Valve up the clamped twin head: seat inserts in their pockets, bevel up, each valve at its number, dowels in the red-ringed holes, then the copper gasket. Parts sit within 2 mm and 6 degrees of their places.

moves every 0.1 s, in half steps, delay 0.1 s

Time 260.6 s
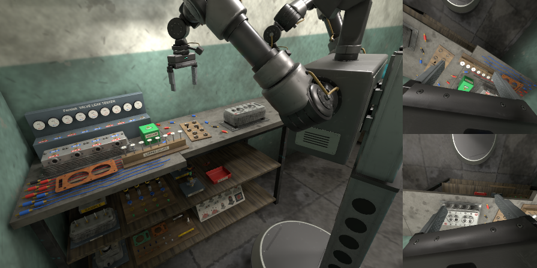C527 R578563497500600500432500427110e636470520 L480552461500600500432500426110e506481402

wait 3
Re493494504 Le493494499
R500502500e489488506 L500502500e489490498
Re486484509 Le484488496
Re485484510 Le484488496
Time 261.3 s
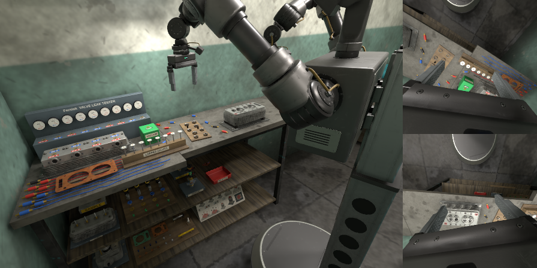C527 R578563497500600500432500427110e635469520 L481552461500600500432500426110e505479401

Re482482510 Le483484495
Re479478511 Le481482496
Re478478512 Le479482496
Re474476514 Le479480496
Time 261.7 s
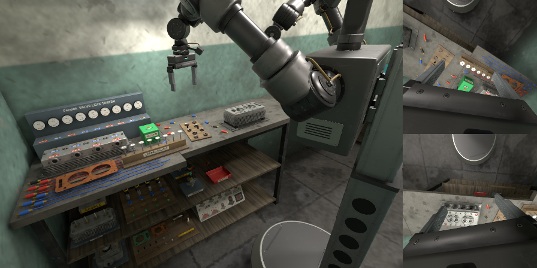C527 R578563497500600500432500427110e632465522 L480552461500600500432500426110e501477401

Re471476514 Le477478498
Re469474512 Le479476499
Re469476512 Le480478501
Re469478512 Le480478501
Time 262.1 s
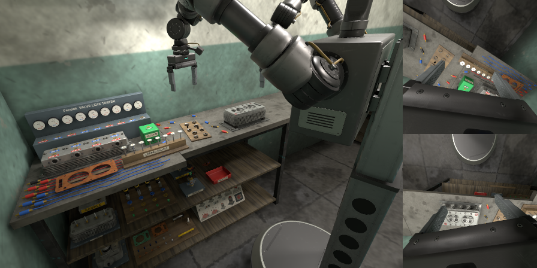C527 R578563497500600500432500427110e626460525 L480552461500600500432500426110e497472400

Re469480512 Le480480501
Re469480512 Le482480502
Re469482512 Le483480503
Re469482512 Le483478503
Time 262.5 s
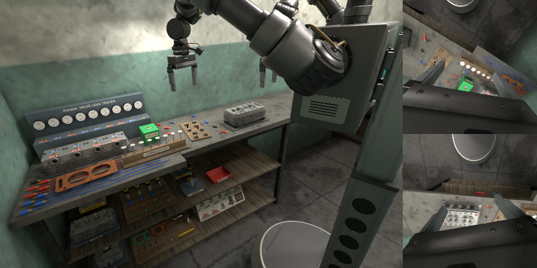C527 R578563497500600500432500427110e620456527 L480552461500600500432500426110e494468401

Re468482511 Le485478505
Re468482511 Le485478505
Re468484511 Le485480505
Re469486509 Le486480506
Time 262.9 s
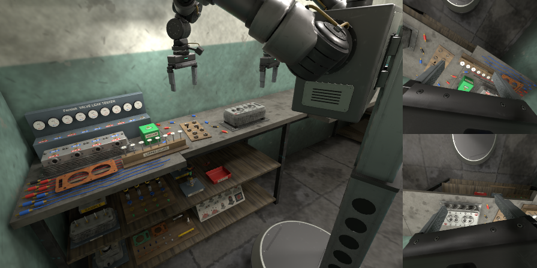C527 R578563497500600500432500426110e613452529 L480552461500600500432500426110e490464402

R500498500e475488506 Le487484505
Re480492506 L500498500e492486503
Re486494506 Le494490503
hold
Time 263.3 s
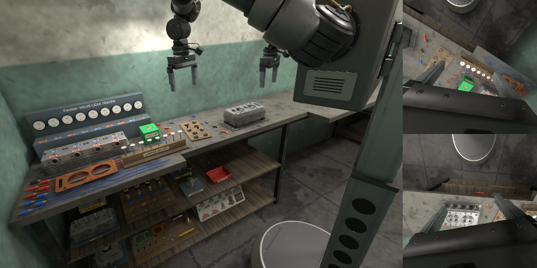C527 R578563497500600500432500426110e608450530 L480552461500600500432500426110e488460403

Re493496502 L501498499e496494502
R500498500
hold
hold
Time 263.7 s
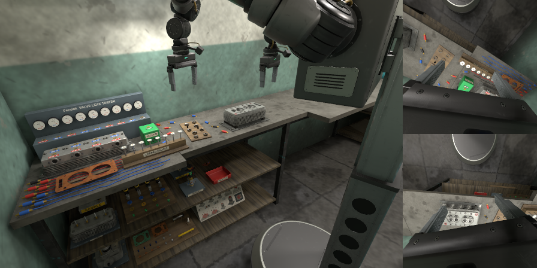C527 R578563497500600500432500427110e606449531 L480552461500600500432500426110e487459403

hold
hold
B502500494
B506500482
L500500503 B511500466
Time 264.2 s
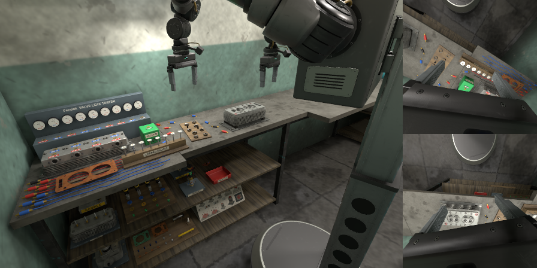C527 R579563497500600500431500427110e607449531 L481552462500600500432500427110e487459403

B515499452
R502502507 L502502510 B518499441
L503500508 B521499432
R504500501 L504498504 B524498427
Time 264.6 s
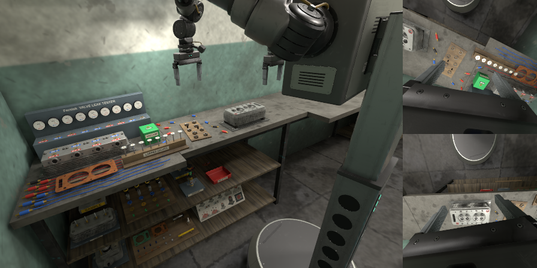C527 R587563508500600500422500438110e618449536 L485552487500600500422500438110e483459425

B525498422
B524498424
R501500501 B524498426
B522498431
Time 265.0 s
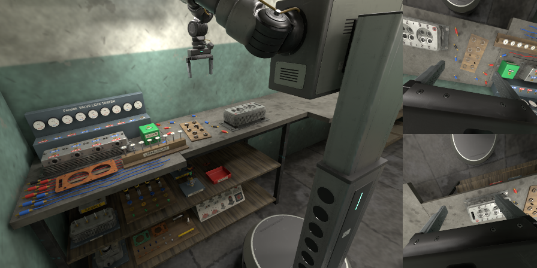C527 R603563521500600500410500456110e639449542 L499552524500600500410500456110e483459462

B520499439
B516499450
B512499462
L497498494 B507500476
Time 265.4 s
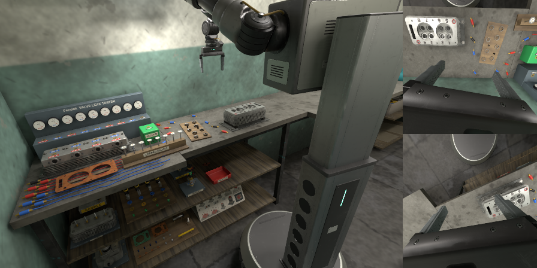C527 R617563529500600500404500472110e657449543 L514552549500600500404500472110e489459493

R497498494 L496498493 B503500490
R496498496
hold
hold
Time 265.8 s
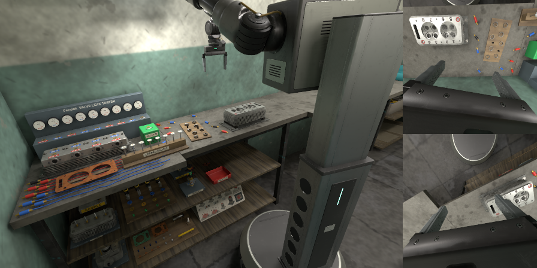C527 R619563529500600500403500475110e661449543 L517552552500600500403500475110e491459499

hold
L501500501
hold
hold
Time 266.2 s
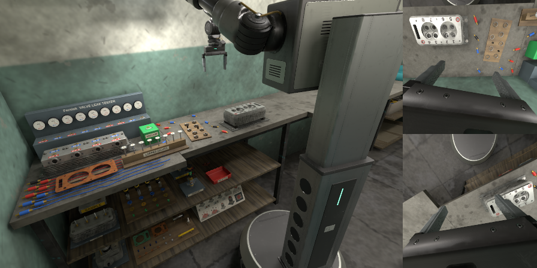C527 R619563529500600500403500475110e660449543 L517552552500600500403500475110e491459499

R500500500 L499500499500500500460
R506500505500504500500 L494510500500506500460
R515500517500508500500e530514512 L489522500500512500460e486522503
R531500534500516500500e556526520 L479544502500524500460e472546506
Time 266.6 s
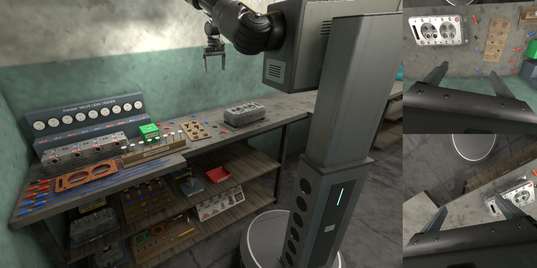C527 R619563530500600500403500476110e661449543 L516553552500600500403500477088e491460499

R544500550500524500500e578536522 L468564502500534500460e461568510
R554500559500530500500e590538519 L458584504500544500472e458582510
R560500565500532500500e589532510 L451594503500550500500
R560500568500534500500e587536507 L448596503500554500500e470574505
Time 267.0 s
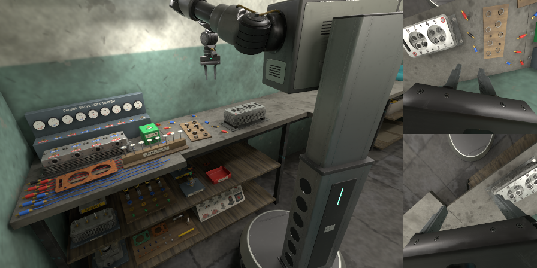C527 R628563540500600500400500493110e675456547 L509567552500600500400500502039e484472501

R560500568500534500500e581534502 L448596503501554501500e473574505
R558500563501532499500e566528497 L449598502501554501500e473580502
R551500556501528499500 L448596503500554500500e480574501
R538500541501522499500 L448598503500554500500e482578499
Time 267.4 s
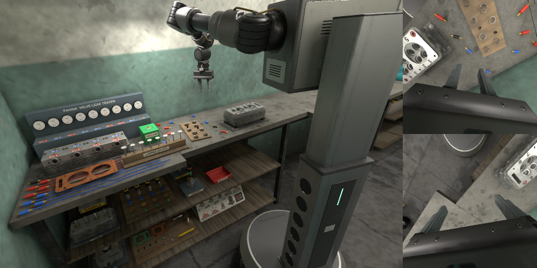C527 R640563553500600500401500516110e691462548 L499586553500600500408500538039e479486502

R522498526500514500500e525514499 L448596503501554499500e490574499
R512498511 L449598502503554500500e494568500
L451594503501554501500e500570503
L461576504501554501500
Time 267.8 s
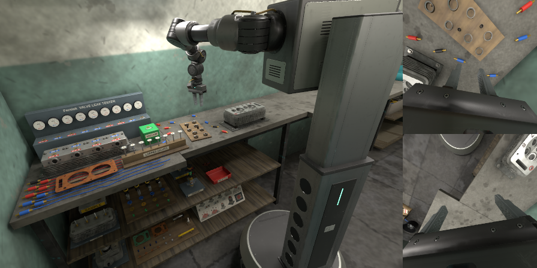C527 R644563558500600500403500524110e697465547 L488606553500600500428500569039e477501502

L468562502500552500500e507546501
L473558499500536500500e506550503
L477556501
R500500500 L483546501
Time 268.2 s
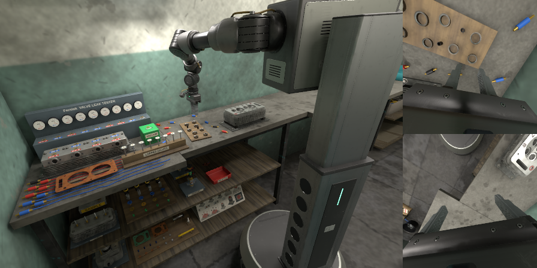C527 R644563558500600500403500524110e697465547 L482619553500600499451501587039e478512503

L490534502
L497518500
hold
hold
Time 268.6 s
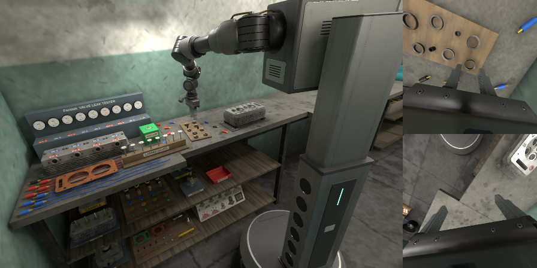C527 R644563558500600500403500524110e697465547 L480625553500600500451500587039e480519504

hold
hold
L500510503
L500520503
L501528501
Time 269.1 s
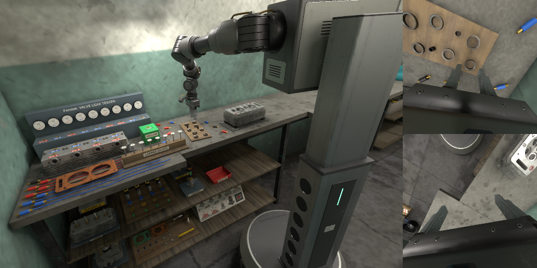C527 R644563558500600500403500524110e697465547 L480626554500600500451500587039e480519504

L500528500
L500522500503500500500
L500516500
hold
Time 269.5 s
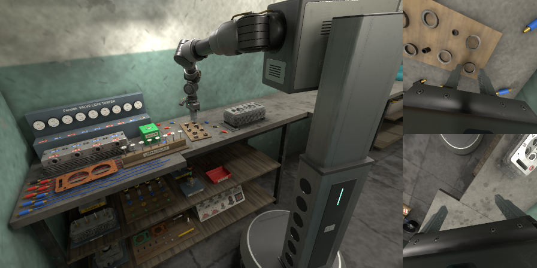C527 R644563558500600500403500524110e697465547 L480631554500600500451500587039e482523505

hold
hold
L500500500500500500485
L500500500
hold
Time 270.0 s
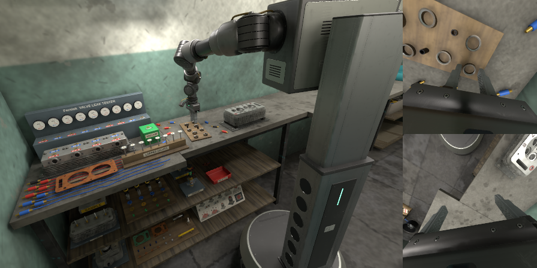C527 R644563558500600500403500524110e697465547 L480632554500600501451499587038e482524504

hold
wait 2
L500494500500500500493
L500484500500500500504
L501476499
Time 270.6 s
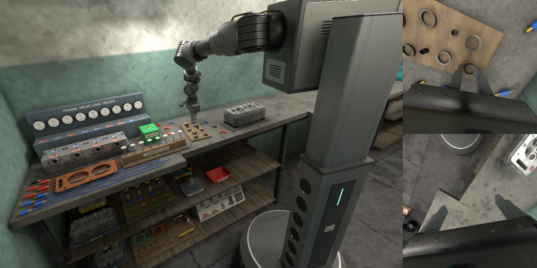C527 R644563558500600500403500524110e697465547 L480632554500600501451499587029e481524504

L501470499
L514462497
L532444495
L560436488501500501500
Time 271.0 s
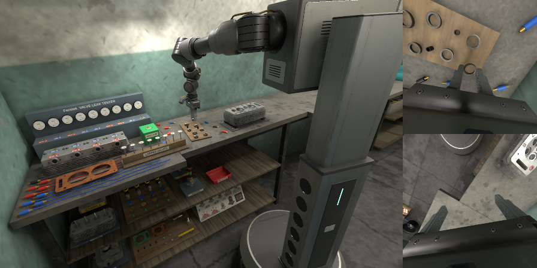C527 R644563558500600500403500524110e697465547 L481626554500600501451499587029e479519503

L584436486506500503500e489448498
L601448483509500505500
L607458483509500505500
L610466483509500505500
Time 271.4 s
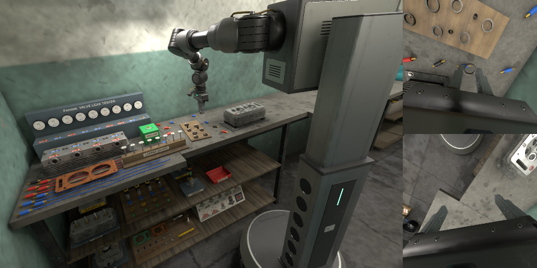C527 R644563558500600500403500524110e697465547 L496614551498600505451495587029e477510502

L613468483509500505500
L613470483510500504500e545482537
L614470481510500504500
L613472483509500505500
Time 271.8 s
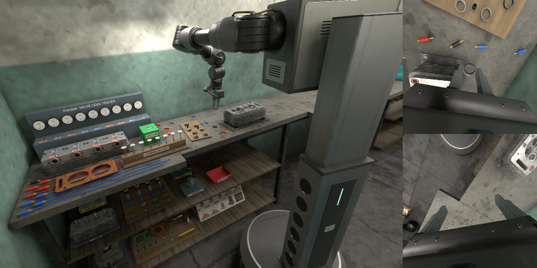C527 R644563558500600500403500524110e697465547 L518608548494599511451487586029e483507508

L611480484509500505500
L595498490509500505500
L568518495
L537528499
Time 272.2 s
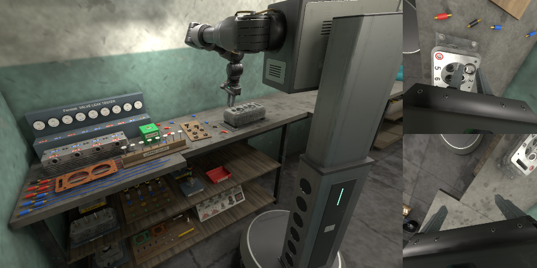C527 R644563558500600500403500524110e697465547 L540604546490598518452479585029e497506517

L511524502
L500516503
hold
hold
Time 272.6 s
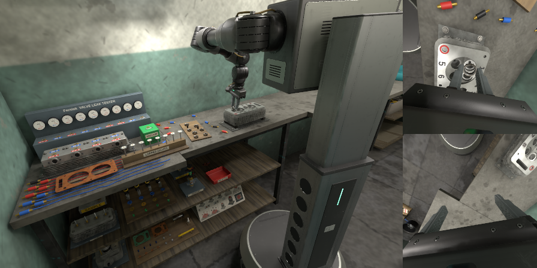C527 R644563558500600500403500524110e697465547 L544608546489598518452479585029e501510519

hold
L499506501
L497512503
L497516503
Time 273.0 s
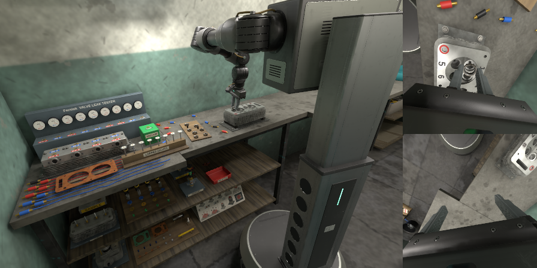C527 R644563558500600500403500524110e697465547 L544609546489598518452479585029e501510519

L497516503
L499512501
L500508500
L500504500
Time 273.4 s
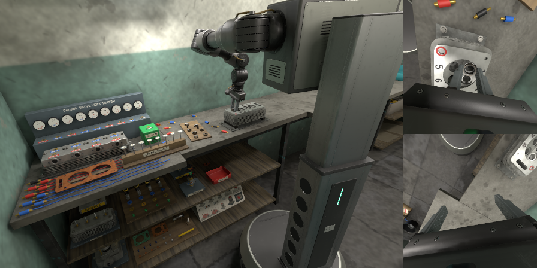C527 R644563558500600500403500524110e697465547 L544612547489598518452479585029e502513519

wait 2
L500500500
hold
L500500500500502500510
L500500500500502500504
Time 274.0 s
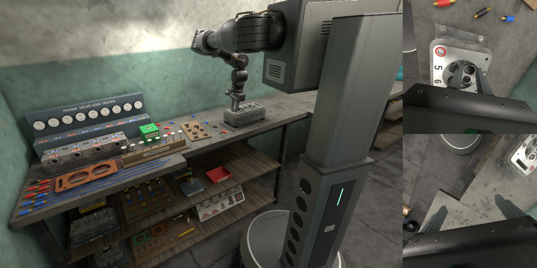C527 R644563558500600500403500524110e697465547 L544613547490598518452479585029e502513519

hold
hold
hold
hold
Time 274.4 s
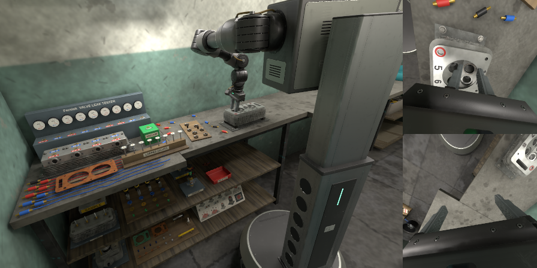C527 R644563558500600500403500524110e697465547 L544613547490598518453479585033e501513519

L501496499500500500505
L501488496
L498478493e494476500
L491472489
L468474478499500499500
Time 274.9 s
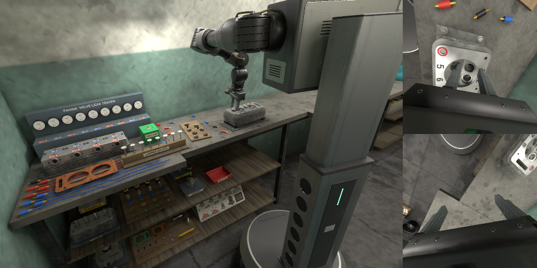C527 R644563558500600500403500524110e697465547 L544610546490598519453479586038e501511519

L438484464497500497500
L409496453493500496500
L397508446489500495500
L394518447487500493500e406502428
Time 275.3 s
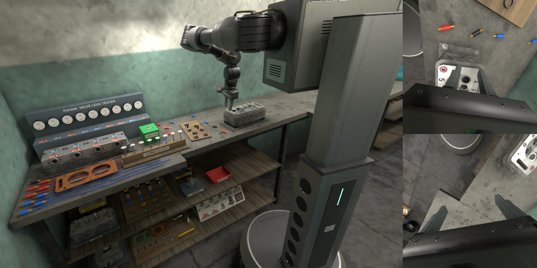C527 R644563558500600500403500524110e697465547 L531607539492598515452482586038e490508513

L394522449489500495500e411500425
L394524449491500495500
L394524449491500495500
L395526448489500495500
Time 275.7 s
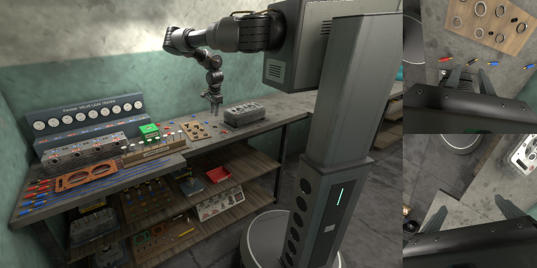C527 R644563558500600500403500524110e697465547 L510612528496600508452491587038e471509497

L394528449487500493500
L401536453489500495500e458508436
L414544460e469516446
L437546471e477532454
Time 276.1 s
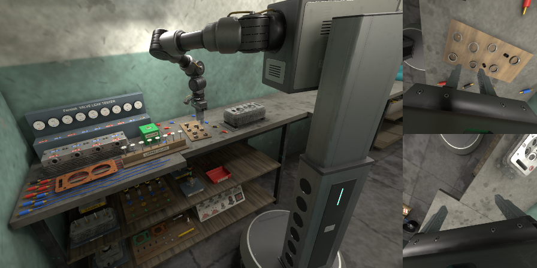C527 R644563558500600500403500524110e697465547 L489618518500600500452500588038e460511481

L464542483e486536468
L484528493
L497512500500500500500
hold
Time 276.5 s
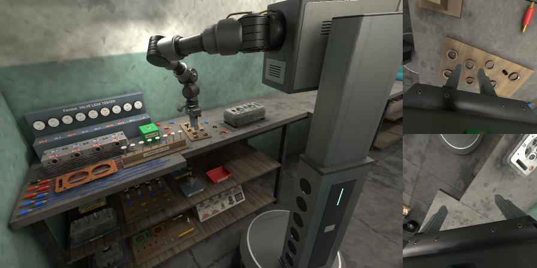C527 R644563558500600500403500524110e697465547 L483625515500600500452500588038e457516475

hold
hold
L499510499
L499520499500498500500
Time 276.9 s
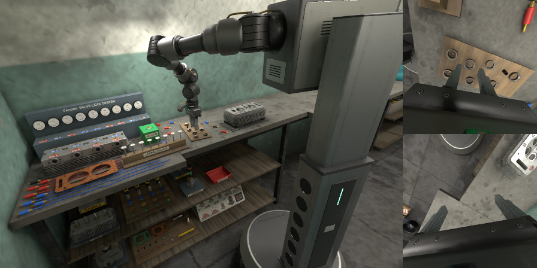C527 R644563558500600500403500524110e697465547 L483625515500600500452500588038e457517475

L500528500
L501528501
L501524499
L501516499
